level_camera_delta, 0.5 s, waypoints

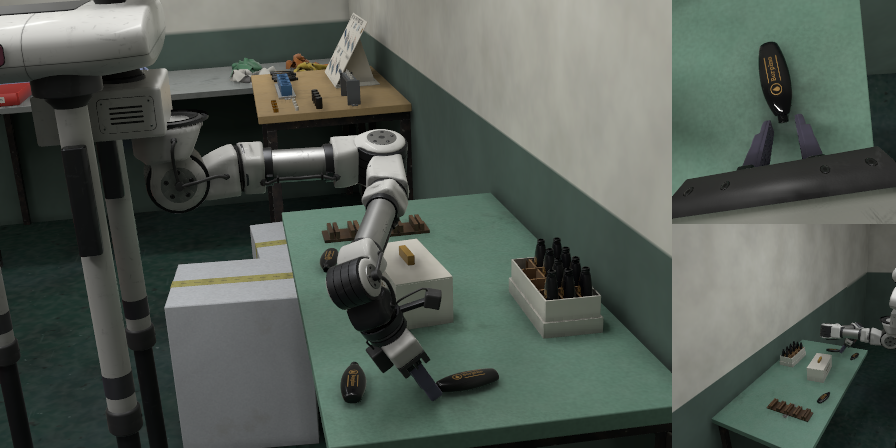R 101 691 1207, 47 87 15, 30 0 -95, 30. Base. Camera 708, -2 33 95, 100 6 0

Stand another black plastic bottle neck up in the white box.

R500500500500500500470 B500500500
